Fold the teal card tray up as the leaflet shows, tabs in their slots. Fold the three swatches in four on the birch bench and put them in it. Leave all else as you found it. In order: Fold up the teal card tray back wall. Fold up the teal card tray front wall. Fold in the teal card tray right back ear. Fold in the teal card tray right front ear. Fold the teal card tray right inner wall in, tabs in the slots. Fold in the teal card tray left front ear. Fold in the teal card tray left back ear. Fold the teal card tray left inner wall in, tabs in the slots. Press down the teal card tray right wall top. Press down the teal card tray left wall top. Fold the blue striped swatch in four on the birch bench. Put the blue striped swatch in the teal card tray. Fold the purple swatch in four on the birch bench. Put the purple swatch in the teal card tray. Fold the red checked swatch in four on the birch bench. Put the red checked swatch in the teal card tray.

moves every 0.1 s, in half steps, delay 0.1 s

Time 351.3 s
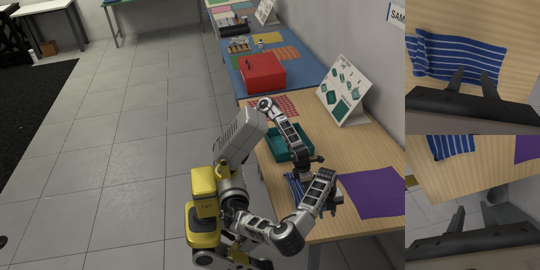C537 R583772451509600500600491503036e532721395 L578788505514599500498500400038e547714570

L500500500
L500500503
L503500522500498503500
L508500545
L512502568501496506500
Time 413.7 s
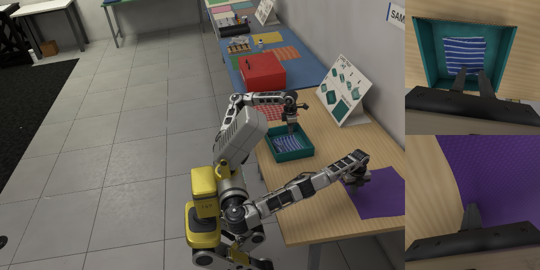C537 R632803502500600500600500509000e566752473 L580775592500600501492501400027e517734623

R493504502 L513498449499528502500
R483500499 L514498450498528499500
R466500498 L513498452498528499500
R454500497 L515500453500528500503
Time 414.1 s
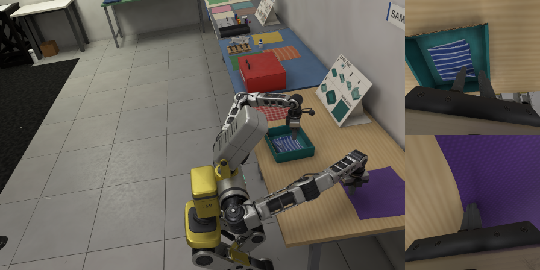C537 R628804502500600500600500509000e567744462 L583774581500600500470500405027e523731619

R448500495 L515500456500528500500
R445500495 L512500456500528500500
R447500496 L511500457500528500500e523486477
R447502496 L512500459498528499500e521486476
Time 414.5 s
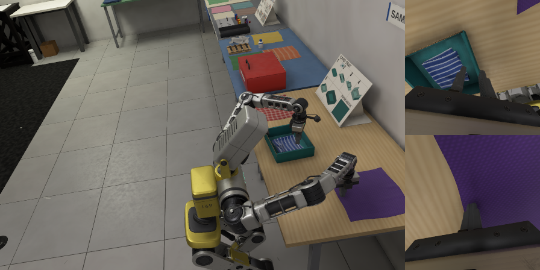C537 R616804501501600500600499509000e566735450 L586774571500600501450500413030e529729614

R450502496 L513500462498528499500
R454500497 L510502465500528500500
R467500497 L512504466500528500500
R481500498 L510506472500522500500
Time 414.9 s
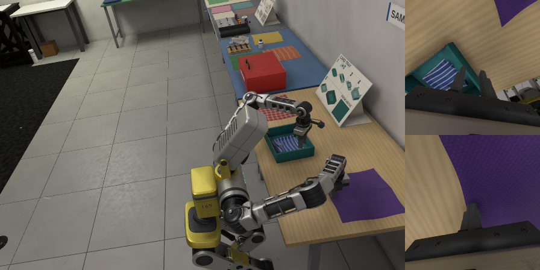C537 R607804500500600500600500509000e565731444 L589775563500600500433500426030e534727609

R493500499 L504504485500512500500
hold
L500500500
hold
R500496500 L504502495500504500503
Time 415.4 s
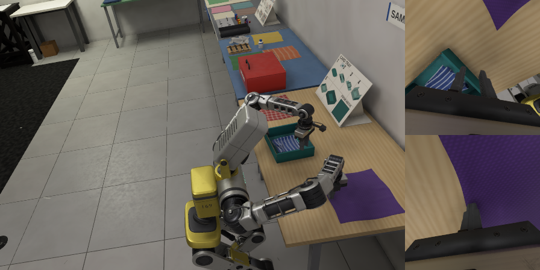C537 R606804500500600500600500509000e564730444 L589775561500600500429500430030e535728608

R500484500 L505506484500514500500
R501470498500500500510 L508510473500524500500
R501460493500500500508 L509510469500528500500
R502456481500500500506 L511512470500528500500
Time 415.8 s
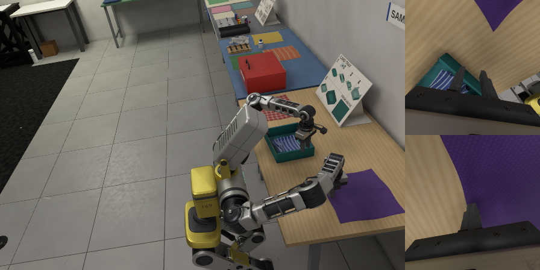C537 R606799500500600500600500509008e563728443 L591777557500600500421500439033e539728605

R503458464 L511514467500528500500
R503468448500500500509 L511514467498528499503
R503480441e485484458 L512516466498528499500
R503490441500500500505 L513516464500528500500
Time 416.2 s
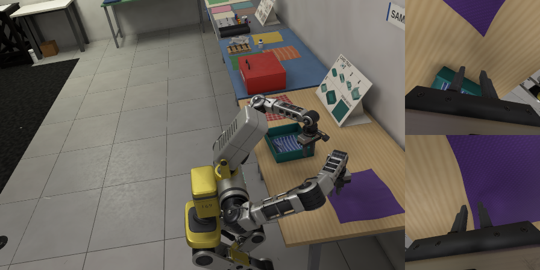C537 R606791491500600500600500509023e560724435 L593780550500600500409500458036e543730601

R501496444502500501500 L513518462500526500500
R498502445504500501505 L512520459498522499500
R496504443 L514524457497520500500
R497504446502500501503 L516526454497518500500
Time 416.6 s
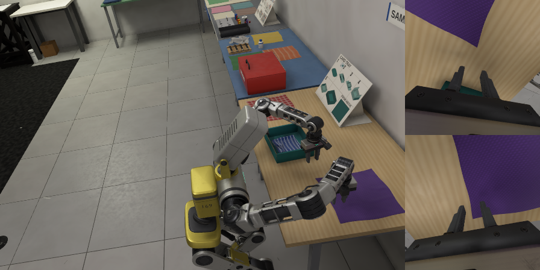C537 R606791479500600503600500509033e557725424 L596784541500600499403500475036e549732594

R497504459502500501500 L517530452496518499500e522508466
R497504472 L515530456496518499500
R498502486 L512524466498514499500
L509516476498508499500
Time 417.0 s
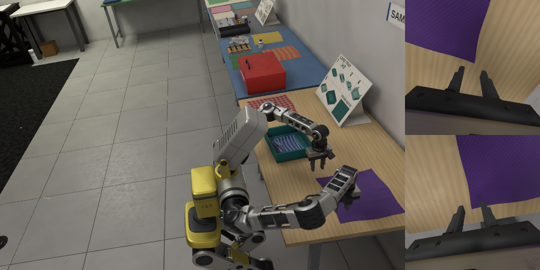C537 R606791470500600503600500509036e555725418 L600790532500600497401499489036e553734587

hold
hold
hold
L500500500
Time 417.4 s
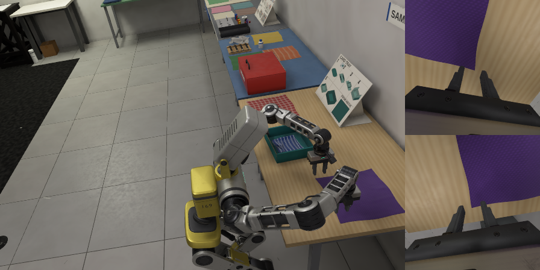C537 R606792470500600503600500509036e555725418 L600792530500600497400500491036e554735586

hold
R511512499500504500500 L511512496500494500500
R524526496500508500500 L522526492500488500500
R521538496 L518538494500490500500
R508542499 L507542498
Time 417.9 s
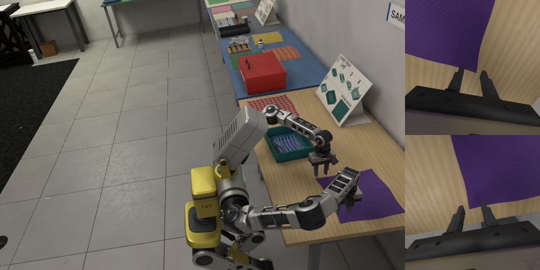C537 R609795470500600503600500505036e558728420 L603796528500600497401500486036e556737584

R502536501 L500536500
R500530500e504508501 L500530500
R500520500e502502501 L502520501
R500512500e500502500 L500512500
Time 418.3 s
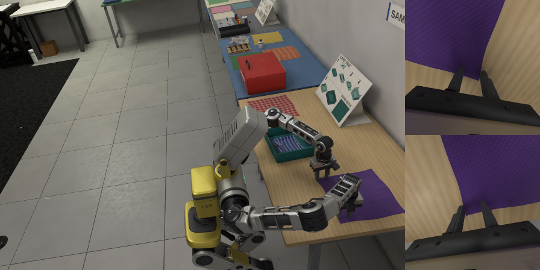C537 R610803470500600503600500505036e559730420 L604803528501600497401500485036e557740584

R500506500e500502500 L500506500
L500504500500500500497
R500502500500500500497 L500504500500500500508
R500502500500500500504 L498504499500500500496
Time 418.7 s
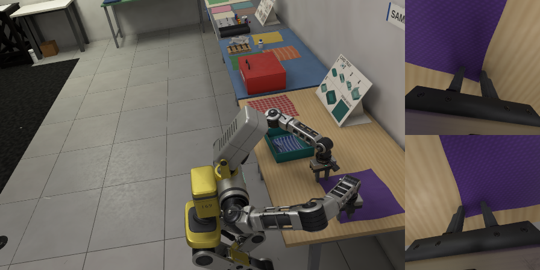C537 R610804470500600503600500505035e559731420 L604804528501600497401500485033e557740584

R500502500500500500506
R500502500500500500490 L500504500
hold
R500502500500500500510
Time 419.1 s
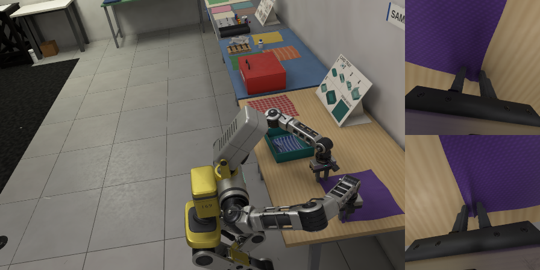C537 R609804470500600503600500505020e559731420 L604804528501600497401501485030e557740584

hold
hold
hold
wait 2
R500502500502500501494 L500504500500500500495
